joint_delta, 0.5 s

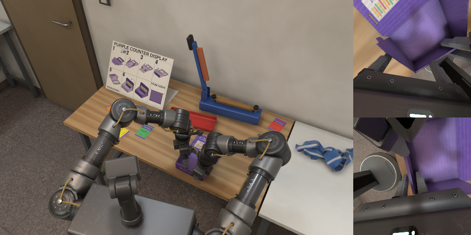R joints 109 23 -117 117 -51 3 108, 475 -100 25, 7 25 -97, 97 -26 0, 22. L joints 110 -6 -116 79 -64 27 111, 541 -18 55, -3 -4 -100, -90 -42 4, 100. Torso joints 606. Base. Camera -301 -271 1244, 66 22 -72, 29 -96 -3

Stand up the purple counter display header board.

R564500511430479598480500 L547527530545512498510460 B500500500
